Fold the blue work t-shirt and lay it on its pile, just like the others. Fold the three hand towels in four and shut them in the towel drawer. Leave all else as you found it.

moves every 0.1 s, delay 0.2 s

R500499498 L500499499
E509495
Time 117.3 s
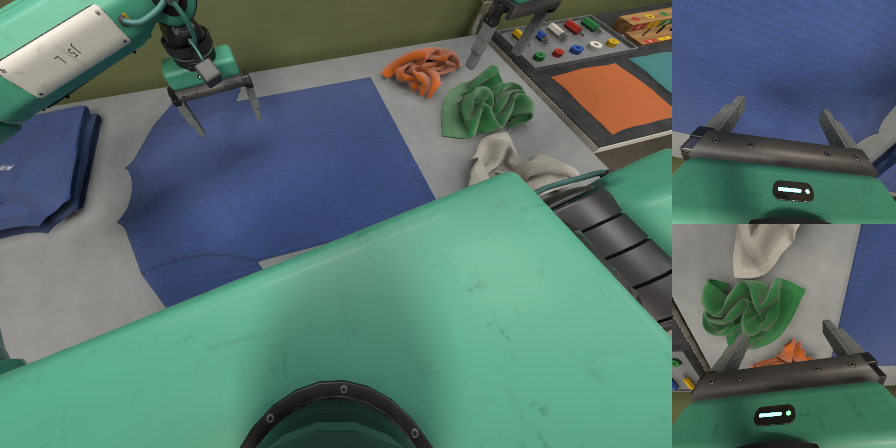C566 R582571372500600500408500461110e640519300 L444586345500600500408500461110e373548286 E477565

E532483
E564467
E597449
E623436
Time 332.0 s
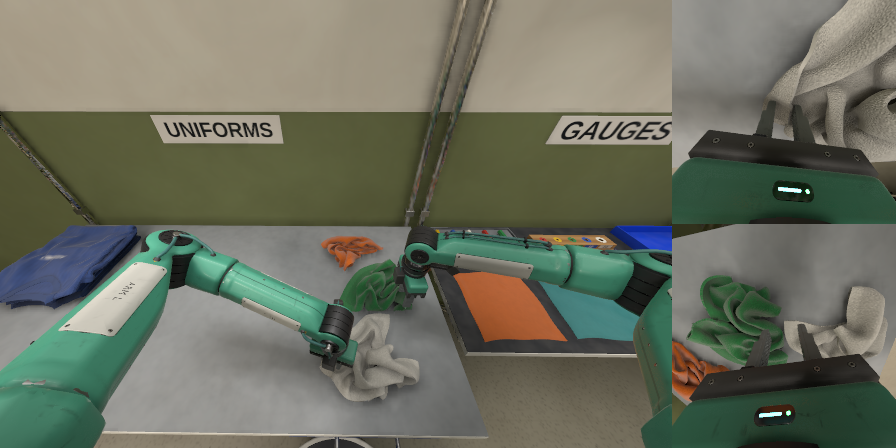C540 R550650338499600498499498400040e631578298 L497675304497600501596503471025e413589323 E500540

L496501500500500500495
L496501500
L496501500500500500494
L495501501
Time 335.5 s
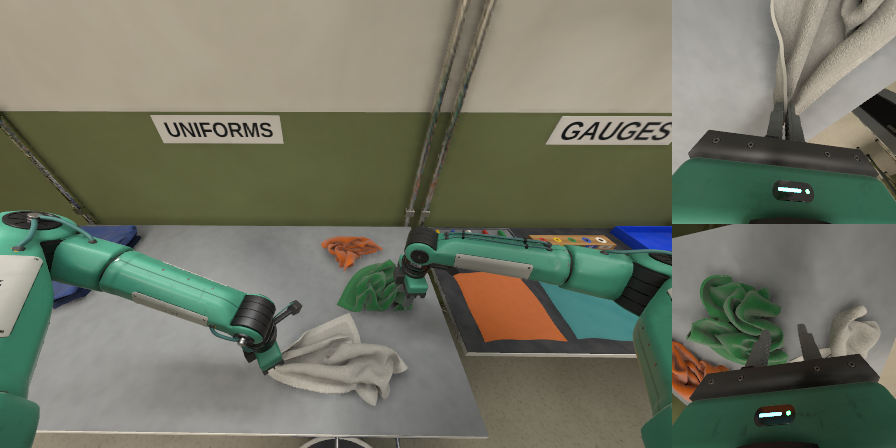C540 R550650338500600498500498400040e632578298 L459662301500600500553500415005e376566309 E500540

R450501499 L499500500500500499500
R454502499
R460503498
R465503498e470505518
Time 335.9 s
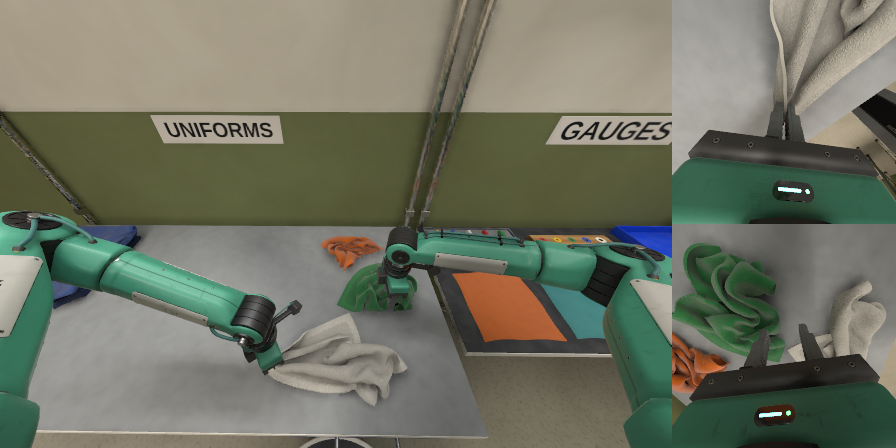C540 R534651338500600498500498400043e618582308 L459662301500600500553500415005e376566308 E500540

R470503498500497500497e472502516
R474504498499492500500 L500499499
R477507498498488500500
R479511498498486500500
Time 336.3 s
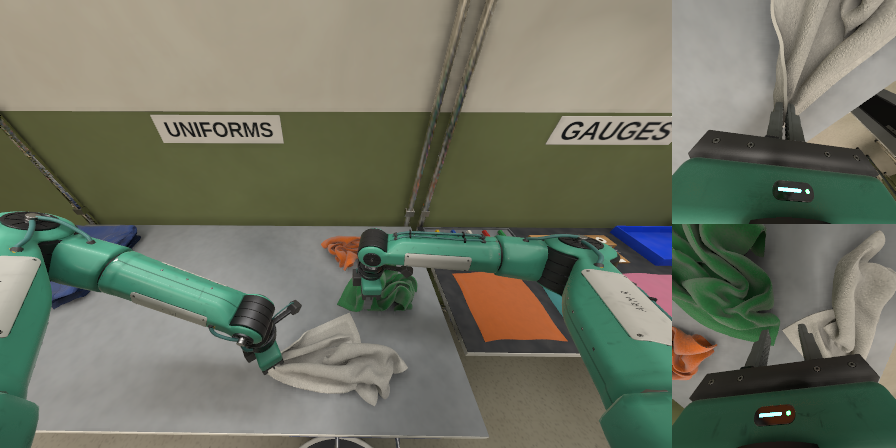C540 R519653337500600498503498400040e606584315 L459662301500600500553500415005e376566308 E500540

R482513498498485500500
R484515497498484499497
R488517497498484499500
R491517497498485500500
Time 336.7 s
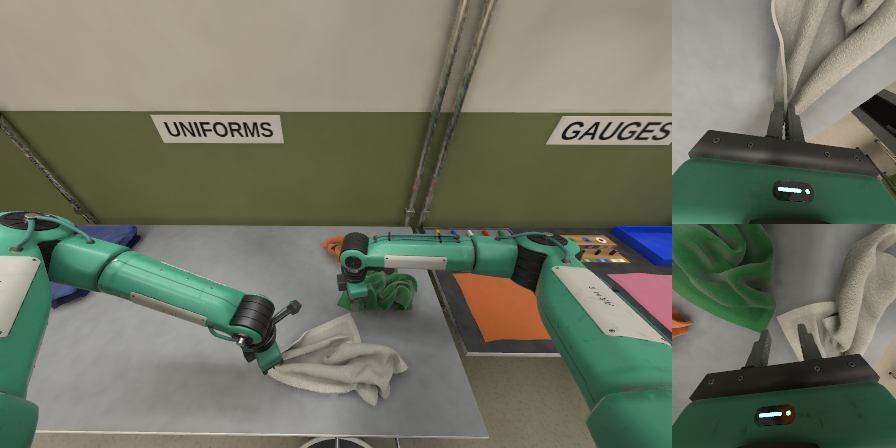C540 R510658337502600494524494403037e597587319 L459662301500600500553500415005e376566308 E500540

R496511498499490500500
R499503498
R501499499500500500500
hold
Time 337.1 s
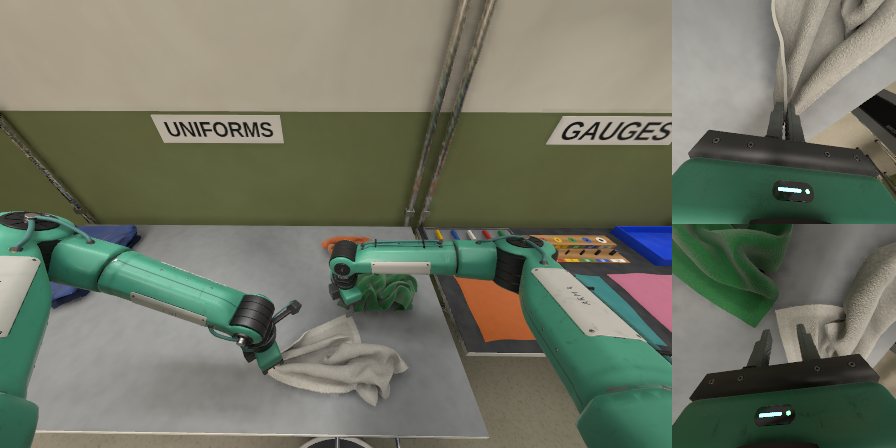C540 R507664336504600492541491409037e593589319 L459662301500600500553500415005e376566308 E500540

R501500499
R500506498
R500513498
R500517497
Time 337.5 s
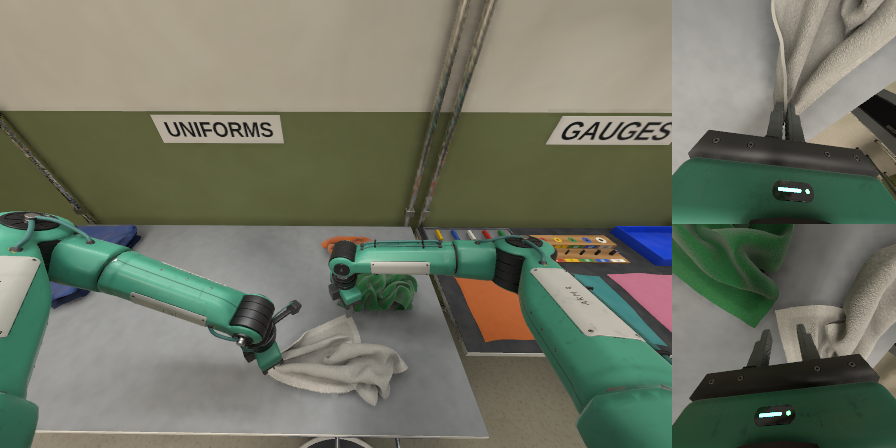C540 R507664336504600492541491409037e593590319 L459662301500600500553500415005e376566308 E500540

R500517496
R501517497
R500516497
R500510497
